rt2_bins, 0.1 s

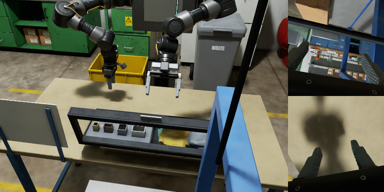R 374 -265 99, 5 -1 -100, 100 -2 5, 59. L 748 49 333, 82 -1 -57, 2 100 0, 104. Base. Camera 1513 84 884, -80 -11 -60, -14 99 0

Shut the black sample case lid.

0 128 128 128 128 128 128 119 131 123 129 128 124 128 13 128 128 128
